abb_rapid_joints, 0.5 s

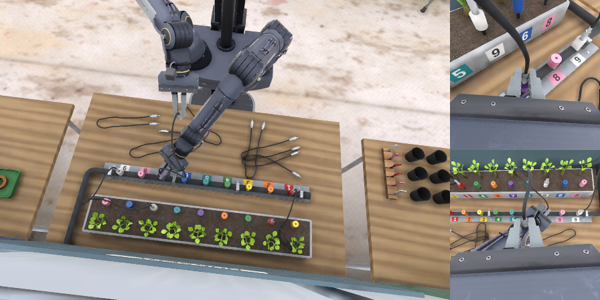R joints 3 11 39 99 -50 56 46, 502 -106 1203, 62 4 -79, 7 -100 0, 11. L joints -30 72 -2 74 7 -6 -27, 626 -197 890, 58 -53 -62, -68 -74 -1, 11. Torso joints 542. Base. Camera 891 38 1957, -35 1 -94, -10 99 5
T_ROB_R: MoveAbsJ [3.2,11.3,39.4,98.6,-49.8,56.3,45.6], vmax, fine, tool0;
T_ROB_R: g_MoveTo 10.7;
T_ROB_L: MoveAbsJ [-30.0,72.3,-1.7,73.7,7.2,-6.5,-27.2], vmax, fine, tool0;
T_ROB_L: g_MoveTo 10.8;
Set_torso [542.3];
Set_base [0.0,0.0,0.0];

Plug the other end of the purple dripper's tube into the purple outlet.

T_ROB_R: MoveAbsJ [3.1,11.5,39.4,98.5,-49.8,56.4,45.7], vmax, fine, tool0;
T_ROB_R: g_MoveTo 0.0;
T_ROB_L: MoveAbsJ [-29.3,73.1,-1.2,73.8,6.9,-6.9,-27.2], vmax, fine, tool0;
T_ROB_L: g_MoveTo 0.0;
